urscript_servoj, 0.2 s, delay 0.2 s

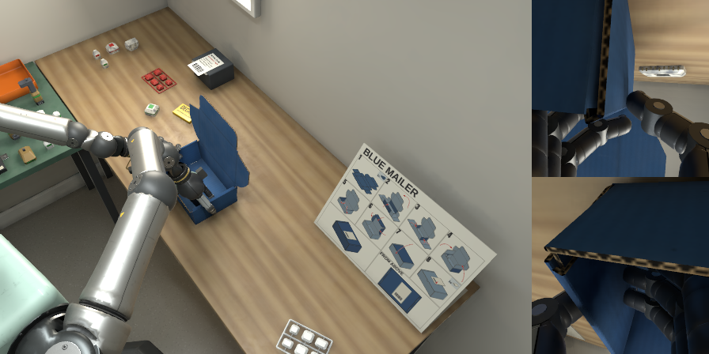R joints 96 -21 -129 52 -82 11 89, 598 1 35, 19 -42 -89, 33 88 -35, 5, tips 0 -14 144, 23 9 143, 0 9 145, -23 8 144. L joints 89 59 -119 106 -3 -21 3, 669 212 70, 74 -38 -55, 44 90 -1, 14, tips 0 14 141, 23 -21 146, 0 -17 148, -23 4 139. Torso joints 688. Base. Camera 113 -603 1200, 47 37 -80, 63 -78 0
servoj([1.6794, -0.3739, -2.2438, 0.9107, -1.4248, 0.1955, 1.5534]) # right
rq_move(245) # right
set_thumb([0.000, -0.014, 0.144]) # right
set_index([0.023, 0.009, 0.143]) # right
set_middle([0.000, 0.009, 0.145]) # right
set_ring([-0.023, 0.008, 0.144]) # right
servoj([1.5462, 1.0247, -2.0854, 1.8581, -0.0512, -0.3585, 0.0602]) # left
rq_move(228) # left
set_thumb([0.000, 0.014, 0.141]) # left
set_index([0.023, -0.021, 0.146]) # left
set_middle([0.000, -0.017, 0.148]) # left
set_ring([-0.023, 0.004, 0.139]) # left
set_torso([0.688])
set_base([0.000, 0.000, 0.0000])

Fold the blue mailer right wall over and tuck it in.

servoj([1.7171, -0.2331, -2.1638, 1.1324, -1.3398, 0.0948, 1.6338]) # right
rq_move(255) # right
set_thumb([0.000, 0.018, 0.122]) # right
set_index([0.023, -0.003, 0.139]) # right
set_middle([0.000, 0.003, 0.144]) # right
set_ring([-0.023, -0.001, 0.141]) # right
servoj([1.6272, 0.9383, -2.0457, 1.8175, -0.3961, -0.3419, 0.2936]) # left
rq_move(202) # left
set_thumb([0.000, 0.023, 0.144]) # left
set_index([0.023, -0.025, 0.146]) # left
set_middle([0.000, -0.021, 0.147]) # left
set_ring([-0.023, -0.018, 0.146]) # left
set_base([0.000, 0.000, 0.0001])
